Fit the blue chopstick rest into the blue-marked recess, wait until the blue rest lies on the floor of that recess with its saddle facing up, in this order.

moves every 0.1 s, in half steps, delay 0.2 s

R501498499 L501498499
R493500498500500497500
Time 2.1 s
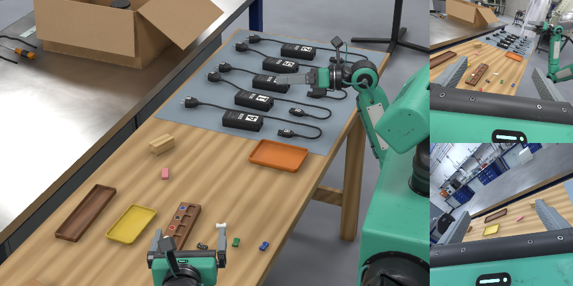C534 R532729658401507511513544589110e620809627 L479726508506508600600495495110e507799411

R480502497502500490500
R462508492502502482500
R445514486501502475500
R436520473499502470500
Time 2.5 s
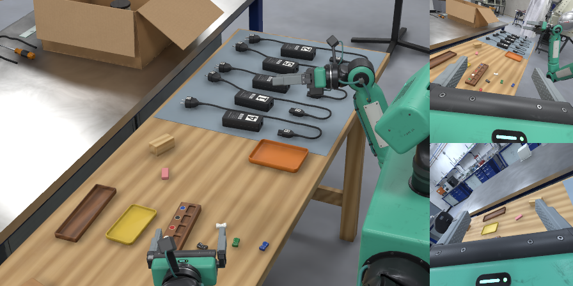C534 R529730658401512511515542589110e620807629 L479726508506508600600495495110e507799411

R430530459501502466492
R438538443501502463500
R449544429502502462486
R462550417502502462500
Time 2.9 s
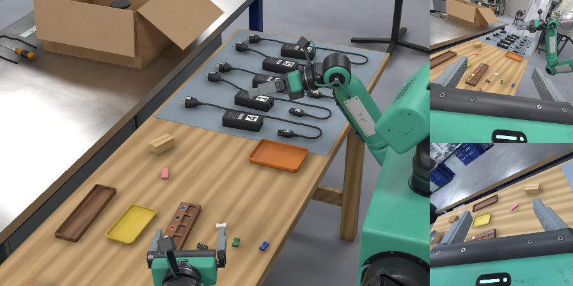C534 R515736652407534513526538589102e618796641 L479726508506508600600495495110e507799411

R475554413501502463489
R485556409501502466500e437472518
R492558408501502466489e425486505
R498558405499502467500e432476510
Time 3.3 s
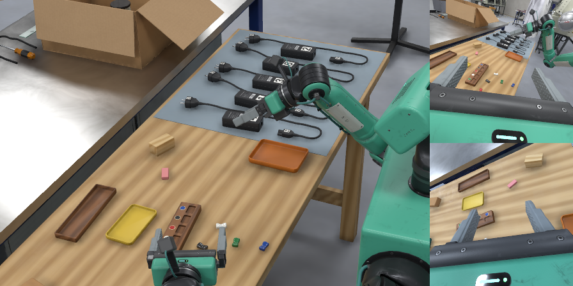C534 R507747635420558516538527588079e610784651 L479726508506508600600495495110e507799411

R504558405501500469488e444456520
R512558408501500472500e451450521
R516560410499502473489e444454514
R518562408499500473500e438460507
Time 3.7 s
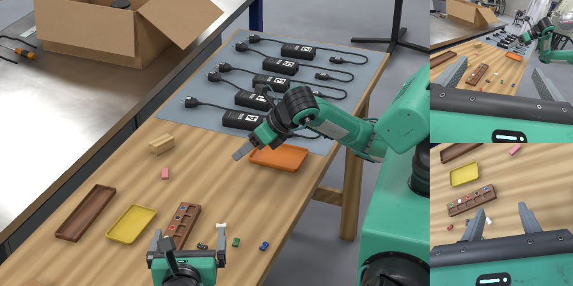C534 R506760616436575518545517588056e597778654 L479726508506508600600495495110e507799411

R521562409499500476500e434466500
R525564410499500479500e435474493
R529564414499500479500e434476489
R527562424499500482500e441476487
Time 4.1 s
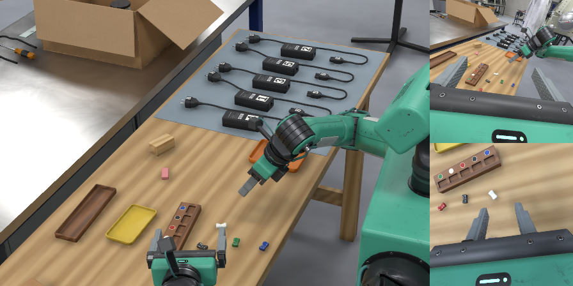C534 R510774597451585520548508587045e584770656 L479727508506508600600495495110e507799411

R524556436499500484500e448478489
R521546450499500490500e459482489
R518534464499500493500e470486492
R515524475499500496500e480484497
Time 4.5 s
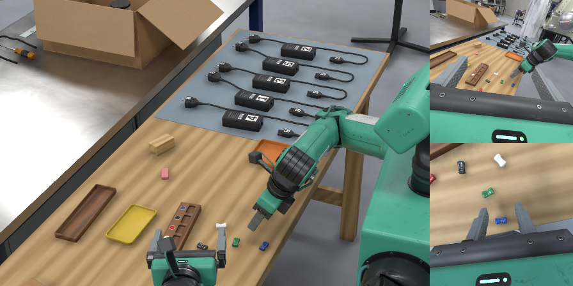C534 R515786582461590520549502587045e571765653 L479727508506508600600495495110e507799411

R510516485499500496500e487488498
R507508490e492494497
R504504496e499496501
hold
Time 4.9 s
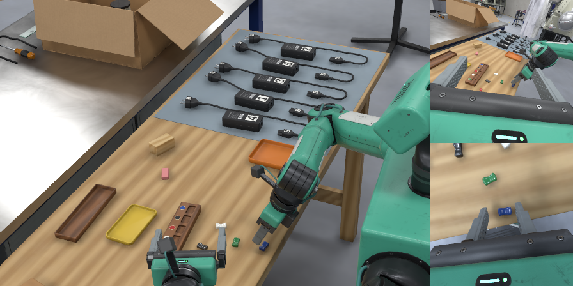C534 R517792577464591520550500587045e566762652 L479726508506508600600495495110e507799411

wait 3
R501498499
hold
R503496500
hold
R503498500
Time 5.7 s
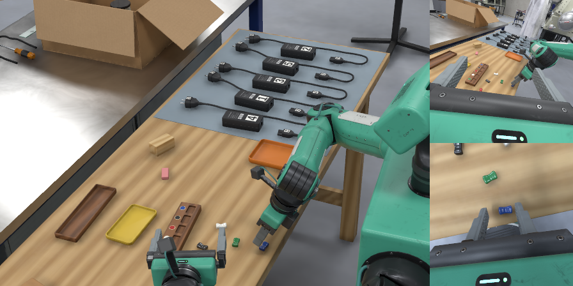C534 R517792577464591520550501587045e565761652 L479726508506508600600495495110e507799411

hold
R503502500
R501510504500502500500e504496502
R501518507e508492506
R501520507500502500500e506490503
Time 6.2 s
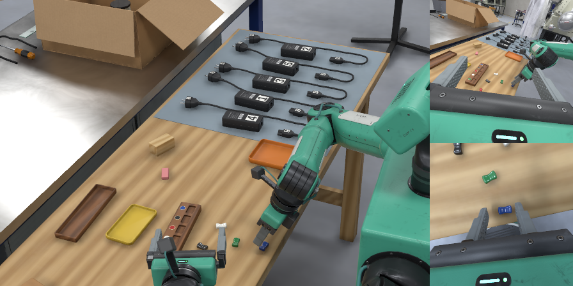C534 R517792577464591520550501587045e565761652 L479726508506508600600495495110e507799411

R501520507e507492504
R501518504500502500500e504496502
R503516500
R501508499
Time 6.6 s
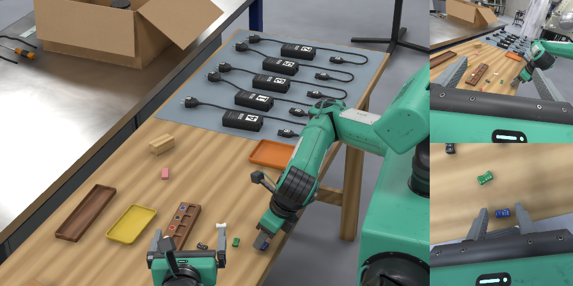C534 R517797578465591521551500586045e567760653 L479726508506508600600495495110e507799411

R501504499
hold
hold
R503498500500500500460
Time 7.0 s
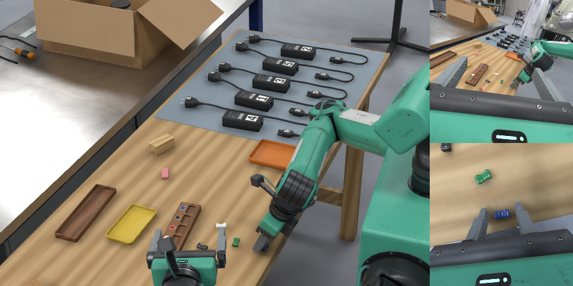C534 R517799578465591521552500586045e567760653 L479726508506508600600495495110e507799411

R503498500500500500460
R501498501501500501470
hold
R501500499500500500500
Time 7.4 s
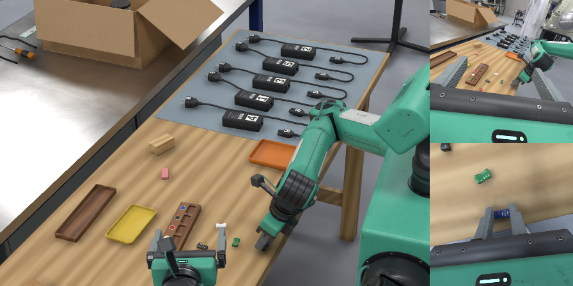C534 R517799578465591521552500586026e567760653 L479726508506508600600495495110e507799411

R501496499
R501488499
R500478500
R499470501
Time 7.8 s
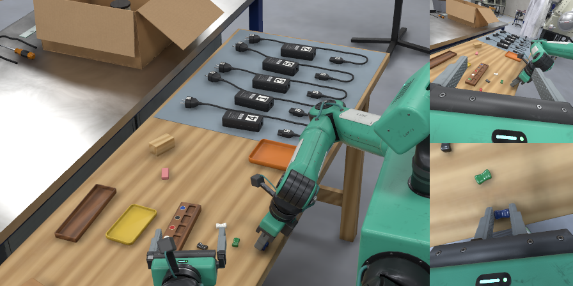C534 R517798578465591521552500586026e567760653 L479726508506508600600495495110e507799411

R497470506
R493474507e496470510
R494482506e496472507
hold
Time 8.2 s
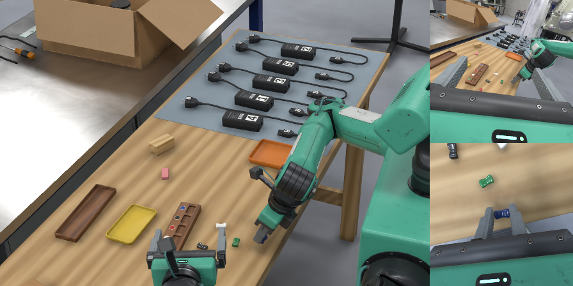C534 R516793579465591521552500586026e566758654 L479726508506508600600495495110e507799411

hold
R499498501
R487494510500498500500
R473492521500494500500
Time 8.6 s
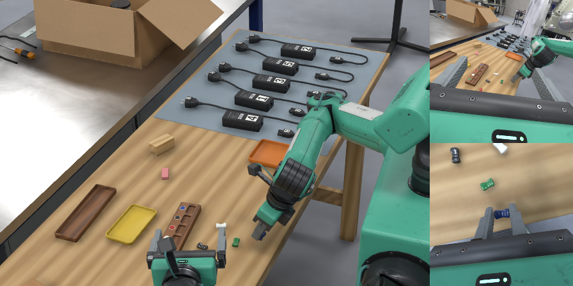C534 R515791580465591521552500586026e565754654 L479726508506508600600495495110e507799411

R455490534500492500500
R444488545500492500500
R432488551500490503500
R427490553500488503500
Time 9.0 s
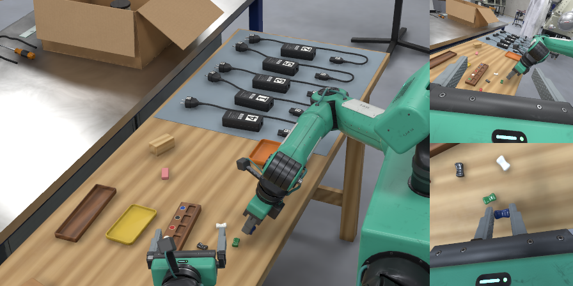C534 R508790585465592520548500588026e568752656 L479726508506508600600495495110e507799411

R424492556501488501500e510480510
R427494556501488501500
R427498556501488501500
R428502555499488501500
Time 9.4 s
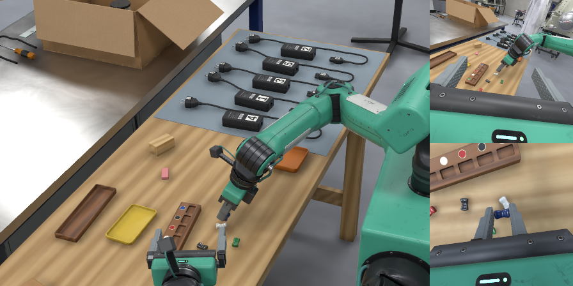C534 R492788596463591517540500591026e571748658 L479726508506508600600495495110e507799411

R434506549499488501500
R445510541501490501500
R461512529501494501500
R473512518501496501500
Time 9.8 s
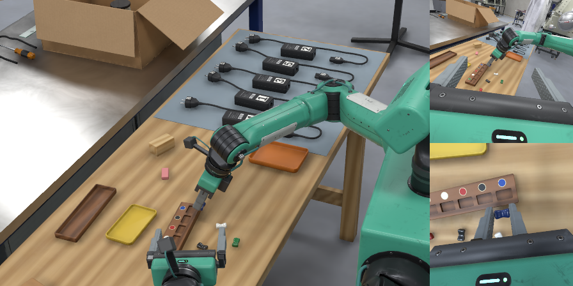C534 R477789607462592513532500595026e571747659 L479726508506508600600495495110e507799411

R484510510
R491506505500498500500
hold
hold
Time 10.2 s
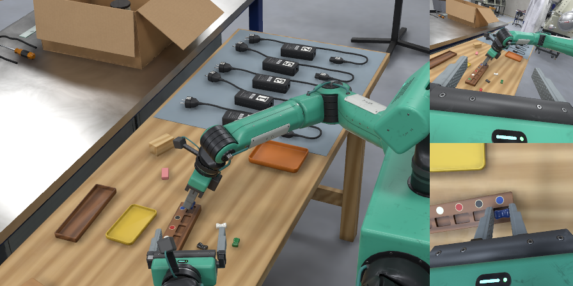C534 R471792611461591512530500595026e569748658 L479726508506508600600495495110e507799411

hold
hold
R503504497501500501500
R503510494
R503512494
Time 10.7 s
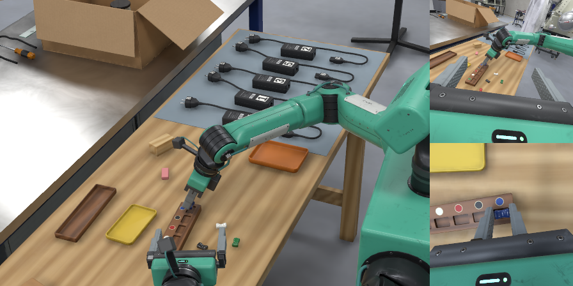C534 R471792611461591512529500596026e569748658 L479726508506508600600495495110e507799411

R503510497
R503508500
R501506501
hold
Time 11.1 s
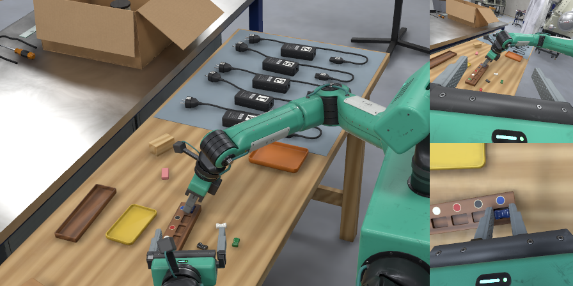C534 R471795611461591512529500596026e569750657 L479726508506508600600495495110e507799411

hold
hold
R503502500500500500510
R503502500500500500508
hold
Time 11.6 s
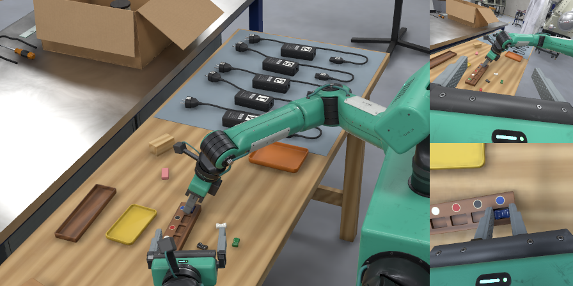C534 R471795611461591512529500596026e569750657 L479726508506508600600495495110e507799411

hold
R500494500
R500486500
R504470499
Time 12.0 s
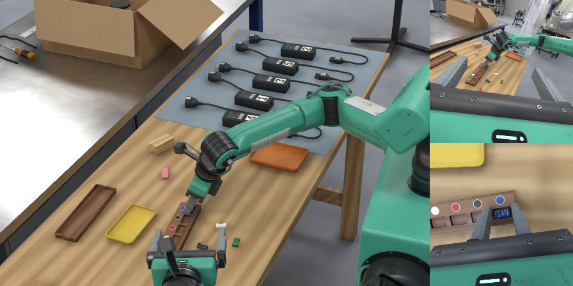C534 R471796611461591512529500596034e569750657 L479726508506508600600495495110e507799411

R509454497
R514436495501500501512e497466506
R527416491e503460509
R536414488500500500512e505462509
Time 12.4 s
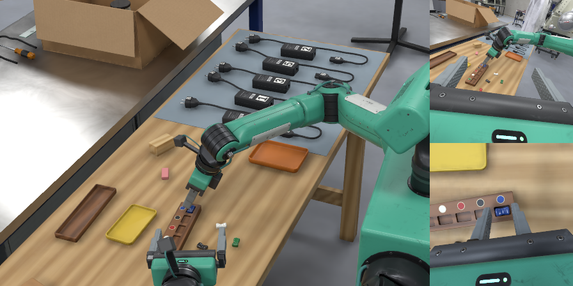C534 R472789611461591512529500596036e569748658 L479726508506508600600495495110e507799411

R543426487
R538444488499500499512
R531460489
R523478492
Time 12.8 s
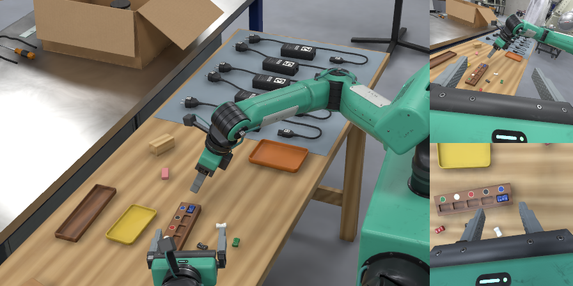C534 R480772608460591512529500596067e571740660 L479726508506508600600495495110e507799411

R511490497
hold
hold
hold
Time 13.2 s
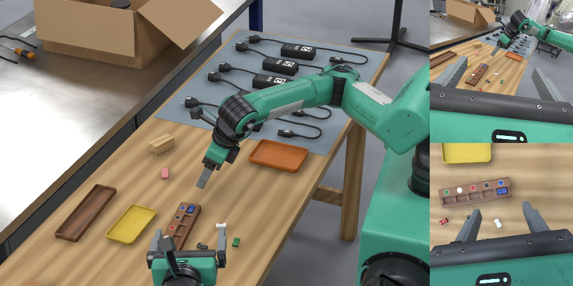C534 R483768607461591512529500596069e573738661 L479726508506508600600495495110e507799411

hold
hold
hold
hold
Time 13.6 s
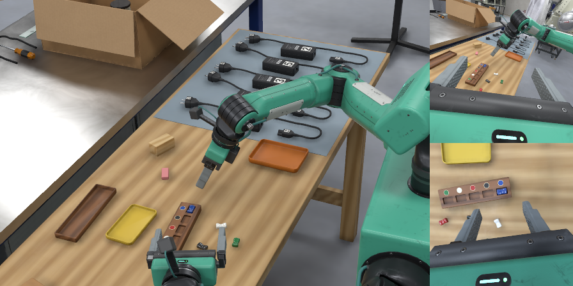C534 R483768607461591512529500596069e573738661 L479726508506508600600495495110e507799411

hold
hold
hold
hold
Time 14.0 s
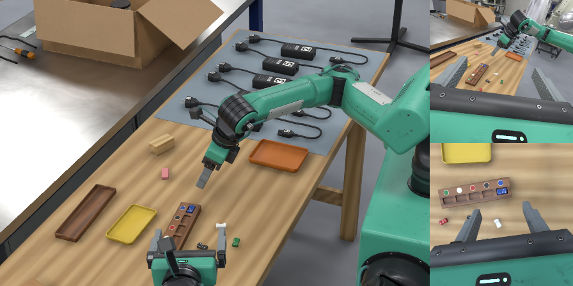C534 R483768607461591512529500596069e573738661 L479726508506508600600495495110e507799411

hold
hold
hold
hold
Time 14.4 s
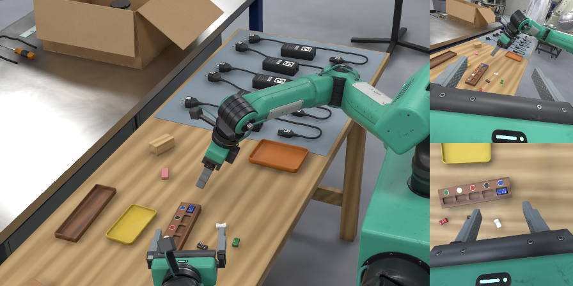C534 R483768607461591512529500596069e573738661 L479726508506508600600495495110e507799411

hold
hold
hold
hold
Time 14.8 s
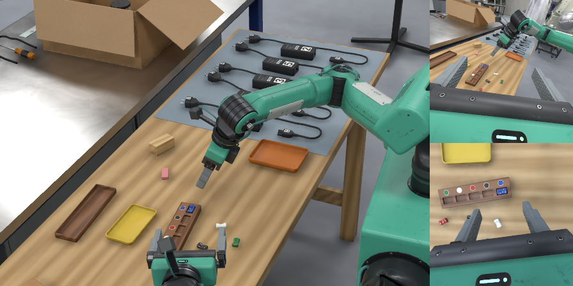C534 R483768607461591512529500596069e573738661 L479726508506508600600495495110e507799411

done
